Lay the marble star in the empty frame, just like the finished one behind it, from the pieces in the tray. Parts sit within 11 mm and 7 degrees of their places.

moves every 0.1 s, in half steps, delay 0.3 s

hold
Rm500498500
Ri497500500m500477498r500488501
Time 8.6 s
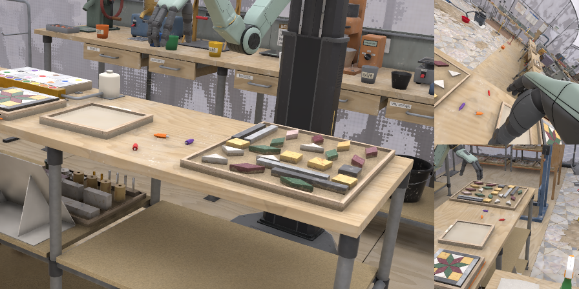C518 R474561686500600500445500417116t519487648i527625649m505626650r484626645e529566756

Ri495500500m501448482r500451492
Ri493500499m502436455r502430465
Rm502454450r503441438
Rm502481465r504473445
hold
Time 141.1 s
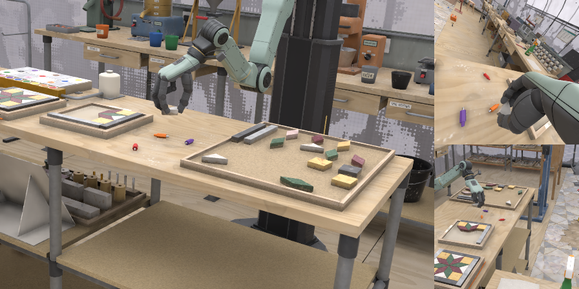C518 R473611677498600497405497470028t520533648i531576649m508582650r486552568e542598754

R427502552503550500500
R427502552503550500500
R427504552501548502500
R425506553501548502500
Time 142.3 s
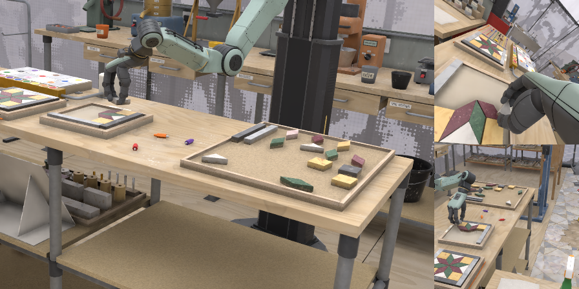C518 R426616712498600501431498572028t520533648i531576649m508582650r486552568e514583746

R485504509500510500500
R492502503500506500500
R497500502
hold
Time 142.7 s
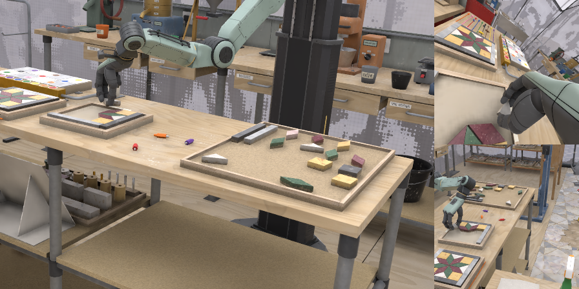C518 R418619718498600502445497584028t520533648i531576649m508582650r486552568e506577745

hold
hold
R500508500500498500500
R497518500498496501500
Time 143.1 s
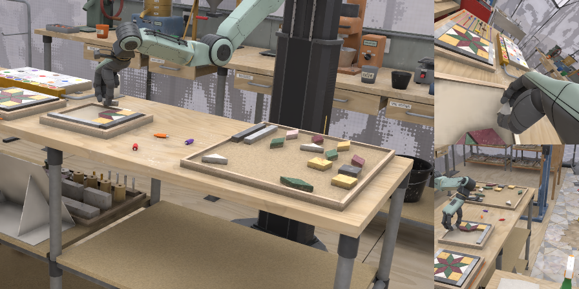C518 R416619719498600502448497585028t520533648i531576649m508582650r486552568e505576745

R498522501
R500520500
R500514500
R500510500
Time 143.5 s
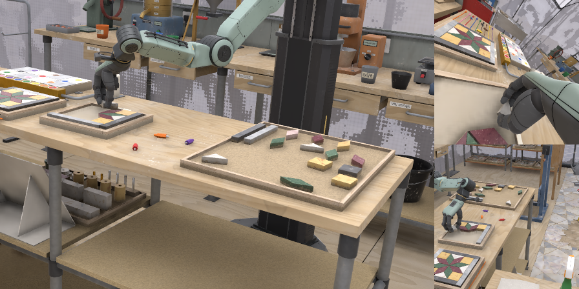C518 R416622719498600501446498584028t520533648i531576649m508582650r486552568e505576745

hold
R501502502
hold
R500500500
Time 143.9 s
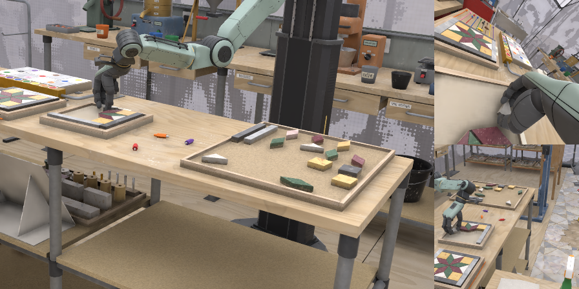C518 R416625719498600501446498584028t520533648i531576649m508582650r486552568e506577746

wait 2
Rt501514497i498496499m500490496
Rt500505499i499499500m500496499
Rt500499500i500501500m500501500
hold
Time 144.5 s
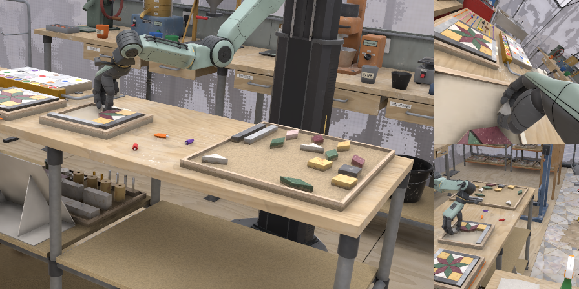C518 R416625719498600501446498584028t520533648i531576649m508582650r486552568e506577746

Ri500501500m500501500
Rt500499500i500501500
Rt500497500i500503500m500503500
Rt500494500i500508500m501505500r500498503
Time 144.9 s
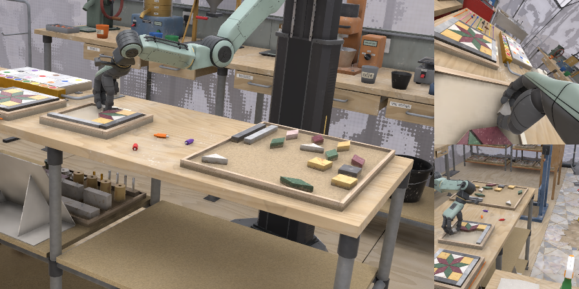C518 R416625719498600501446498584031t520531649i532578649m507584650r486552568e506577746

Rt500495500i499509500m501505499r500497507
Ri499509500r500497508
Ri498506500r500499507
R500498503494500495500i498504501m501500500r500500505
R498494504485500491500r500500503
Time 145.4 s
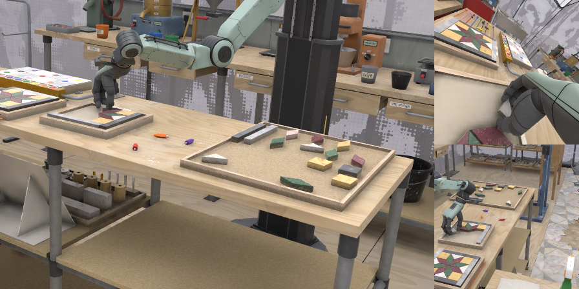C518 R416625719498600501446498584042t519526649i532585649m508589650r487550571e506577746

R498492504481500489500i499500501m501499500
R499492506480498488500i499498500m501498500
R498492507480500488500r500500501
R500494503483500488500i500497500m501498500
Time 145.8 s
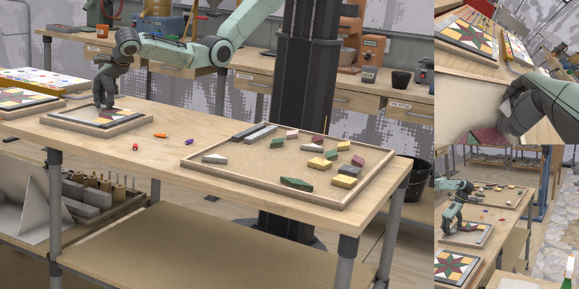C518 R416624719501600496446504584047t519525649i530591650m508591650r487549579e505577747

R506496495488500491500i500497500
R514498489494500495500
R519498485i500497499m501499500
R518498484499500498500
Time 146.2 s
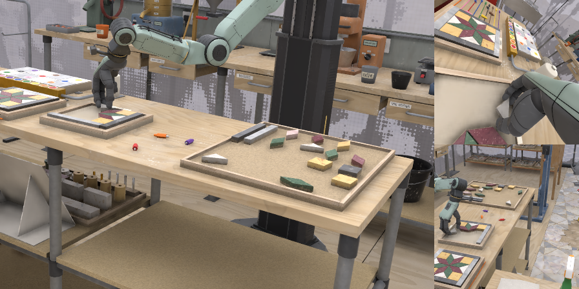C518 R416623719509598483447519583045t519525649i530590650m508589650r487549580e502577751

R515500486
R510500490i499499500
R506500495m500501500
R503498498
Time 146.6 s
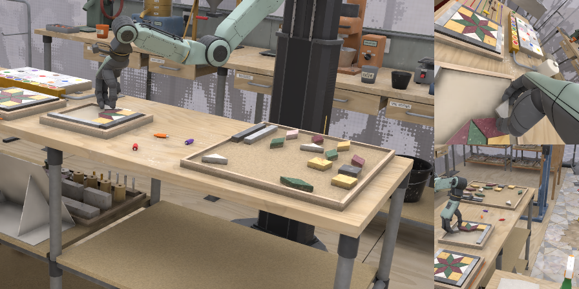C518 R420622716513597479448525582043t519525649i531586650m509587650r487549580e503578751

R500492500502500503500m499501500
R498484501508500507500
R500480500516500510500
R502480496521500514500
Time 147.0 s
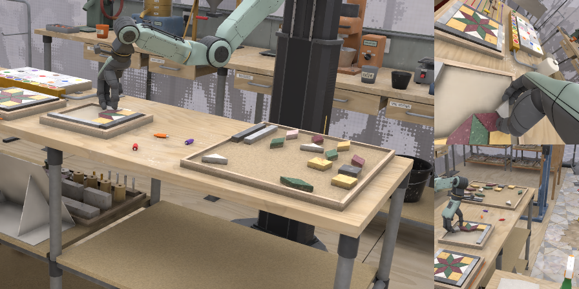C518 R421623715513597479448525582043t519525649i531586650m509588650r487549580e504578750

R502482493523500513500i501501500m500499500
R503486495520500512500
R503488498516500510500
R502492499513500507500m500499500
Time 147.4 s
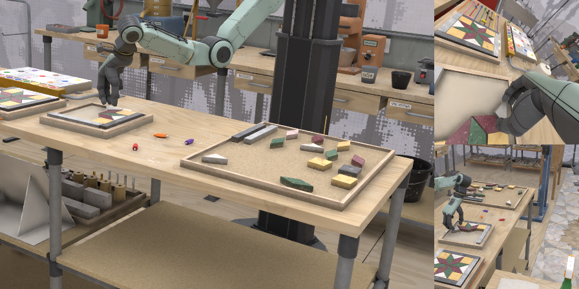C518 R421619715506599489446512583043t519525649i530586650m508588650r487549580e506578747

hold
R500500500504500502500
R500500500
hold
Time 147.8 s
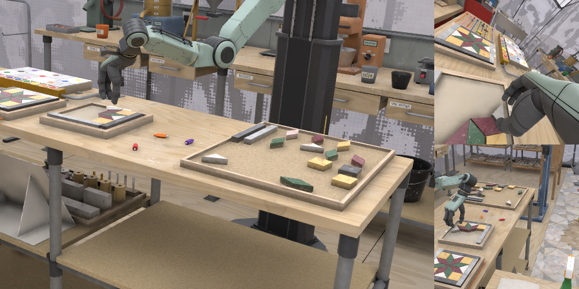C518 R421616715498600502446497584043t519525649i531587650m508587650r487549580e508577744

hold
Ri500502501m500499500
Rt500491502i498511503m499490496
Rt499478502i495521502m498474475
Rt500468499i492531498m500468452
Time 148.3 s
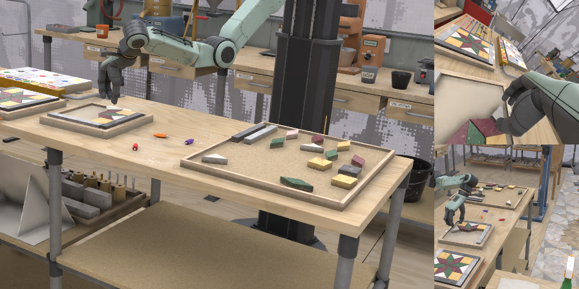C518 R421616715497600504446495584043t519525649i531587650m508587650r487549580e508577743

Rt501474498i492525497m502478452
Rt501482497i494516496m501492472
Rm500500487
Ri498502499
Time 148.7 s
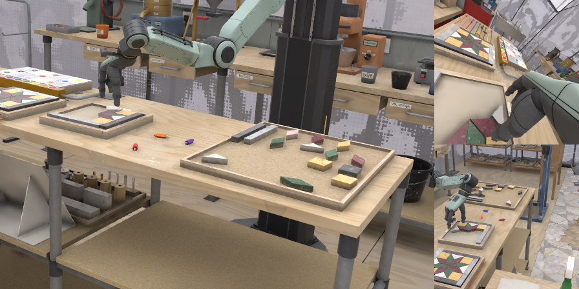C518 R421616715497600503446495584067t519499650i525615651m507555612r487549580e508577743

Rm500501496
R502500499500494500500t499503501i499497500
R502500499500486500500t500507501i500492500
R502500499501476502500t500510501i500490500
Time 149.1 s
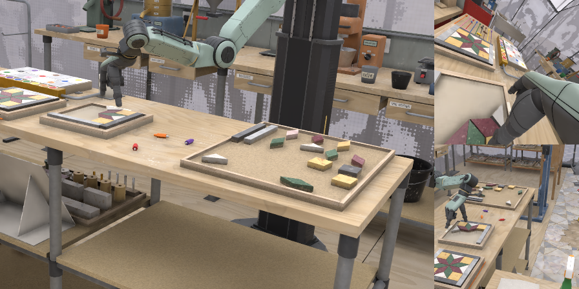C518 R421616715497600503446496584081t520487648i520621650m508553591r487549580e508577743

R499500498502466503500t500511500i500493499
R500502500502458503500t500510500i500493500
R500502500502454503500t500510500i500492500
R502502499502452503500t500511500i500490500
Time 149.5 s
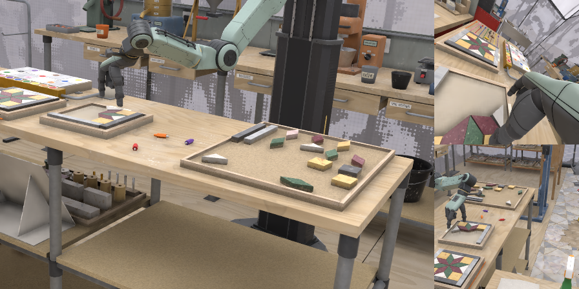C518 R421616715496600504435495576068t520496649i520611650m508553590r487549580e510580745

R502500499501452504500t500511500i500490500
R500502500501454504500t500510500i500496500
R500502500501454504500t500503500i500496500
R499502498501452504500t500503500
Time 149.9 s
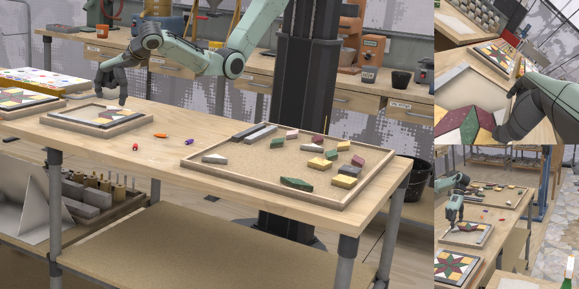C518 R421616714493600504412492548049t520509649i520601650m508553590r487549580e517588751

R500502500499452506500t500503500i500494500m500500499r500500499
R500502500499452506500t499500500i500499500m501500500r500499500
R500500500499452506500t500501500
R500500500498452504500i500502500
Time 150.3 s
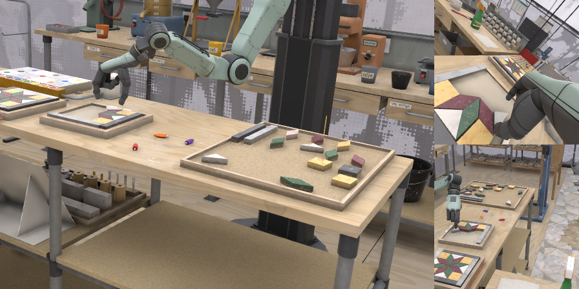C518 R421617714488599502402488513040t520515649i520596650m508553590r487549580e523594759

R500504500498452504500m499500500
R498502501498452504500m499500500r500501500
R498502501497452502500
R500502500497454502500
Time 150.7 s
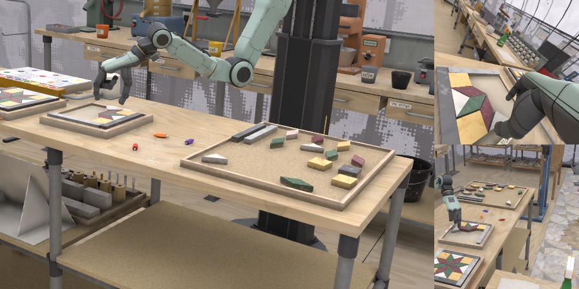C518 R421617714485599496404484476038t520517649i520595650m509553590r487548580e526597767

R500502500497454502500
R498502501497454502500
R498502501497458502500
R498502501497466502500
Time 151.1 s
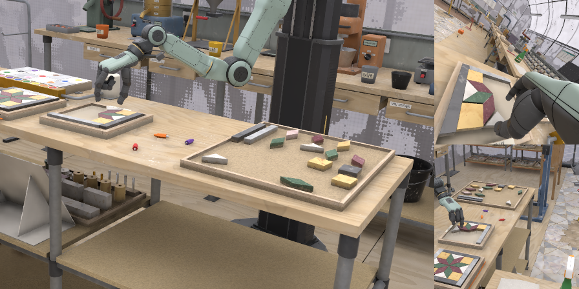C518 R421617713485598490419482444038t520517649i520595650m508553590r487549580e525598772

R498500501496472501500
R500502500497476500500
R500502500500484500500
R498500501500490500500
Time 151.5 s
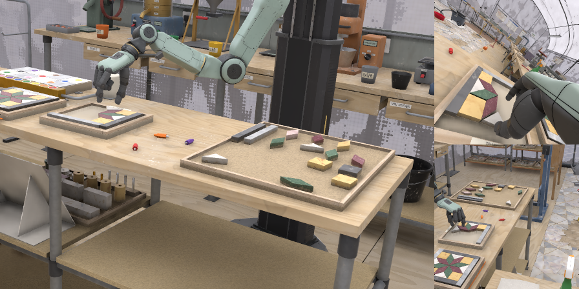C518 R420617713486598483440478423038t520517649i520595650m508553590r487549580e520596774

R500500500
R500500500500498500500
hold
hold
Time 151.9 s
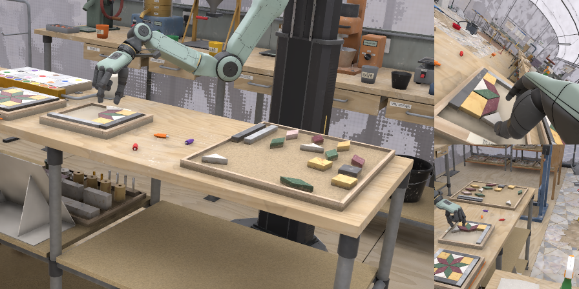C518 R420617713488597481449478417038t520517649i520595650m508553590r487549580e517595775

hold
R502512499499500498500
R502524499
R500526497
R499518496500498500500
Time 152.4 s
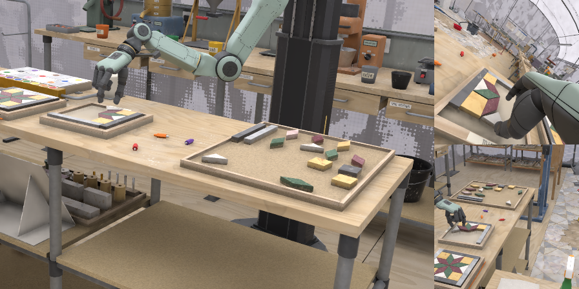C518 R420617713488597481450478417038t520517649i520595650m508553590r487549580e516594775

R498510494
R496502495
R496500495
hold
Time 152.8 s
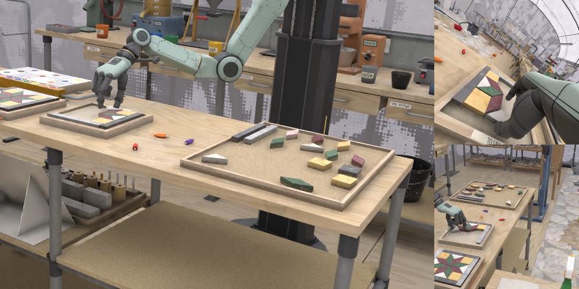C518 R420622712489597480450478416038t520517649i520595650m508553590r487549580e517595775

R500492500
R502484503t500499500
R502478503
R501478502
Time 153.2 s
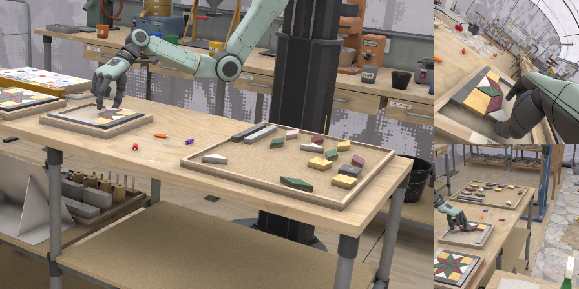C518 R420623711489597481450478416038t520517649i520595650m508553590r487549580e516594775

R499480498
R499484498
R500490500
R500494500
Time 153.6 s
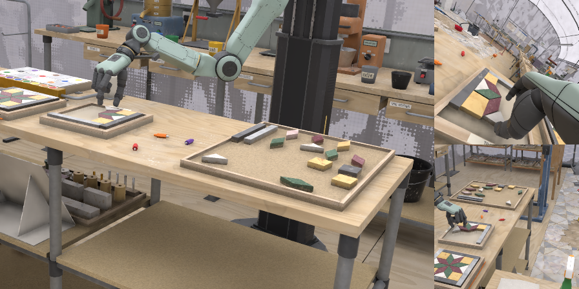C518 R420619712489597480450477416039t520516649i520595650m508553590r487549580e516594775

R500496500
hold
hold
R501500502503508498500
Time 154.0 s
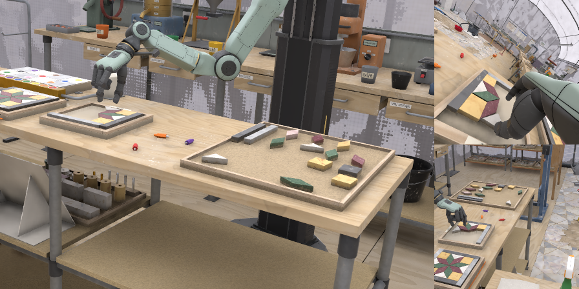C518 R420616712489597481450478416039t520516649i520595650m508553590r487549580e515594775

R501500502508518494500
R504502502511526491500
R506502501514532489500
R507502502517538486500
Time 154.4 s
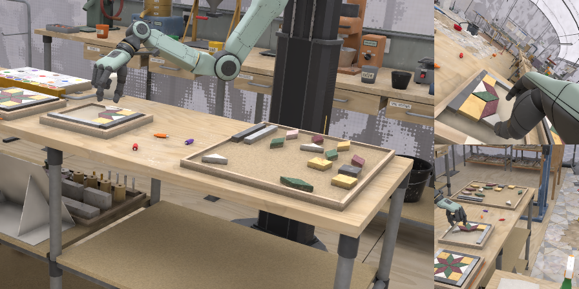C518 R420616712489598482448479417039t520516649i520595650m508553590r487549580e515594774

R505500503516540485500
R504502505515540483500
R504502505515540483500
R504502502512536483500
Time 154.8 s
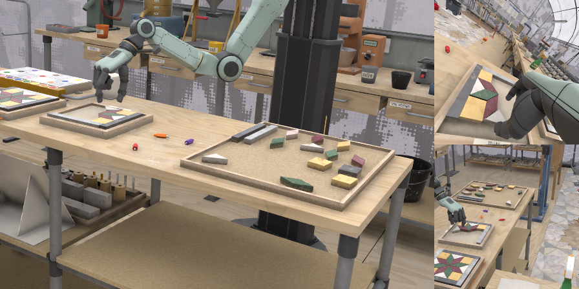C518 R421617713495600494428492431039t520516649i520595650m508553590r487549580e517594771

R502502503509532485500
R504502505507526487500
R501500504506522488500
R500500503504516492500
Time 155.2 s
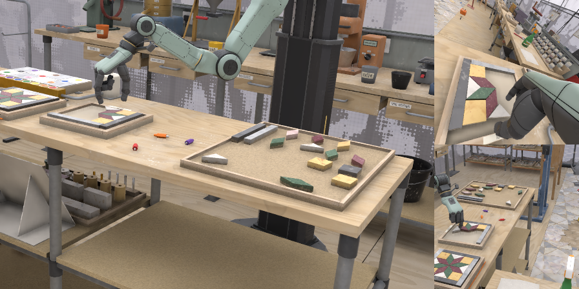C518 R422617714506600503412507452039t520516649i520595650m508553590r487549580e514591765

R500500500502510496500
R503502500502506496500
hold
R500500500
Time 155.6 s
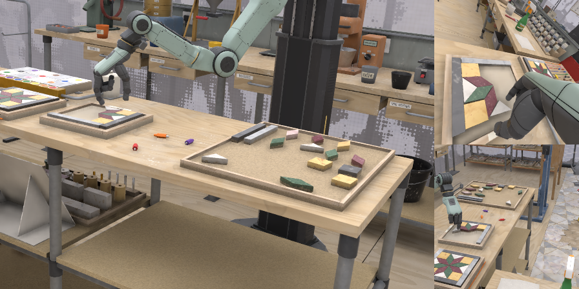C518 R423617715517598505406518472039t520516649i520595650m508553590r487549580e511588762

R498498501500500500500
hold
R500500500
R502502499
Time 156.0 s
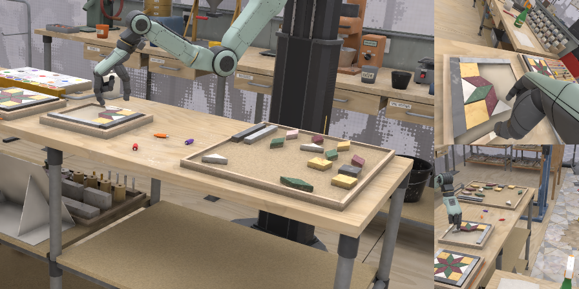C518 R424617715519598505405520475039t520516649i520595650m508553590r487549580e511588761

R502514499
R500524500
R503524500500502500500
R507518502
R507508502
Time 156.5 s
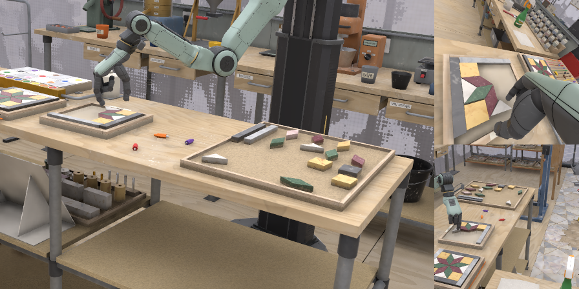C518 R424619715519598505405520475039t520516649i520595650m508553590r487549580e511588762

R507502502
R507500502
hold
R500494500
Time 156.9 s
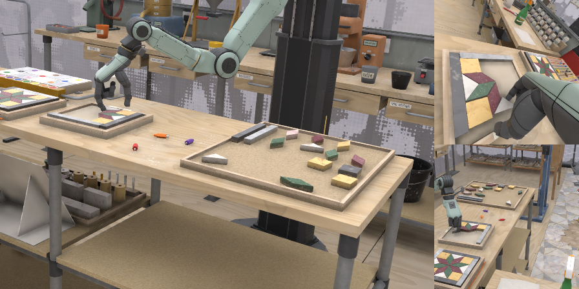C518 R425622716519598505405520476039t520516649i520596650m508553590r487549580e513589762

R497486500
R497478500
R500476500
R500478500
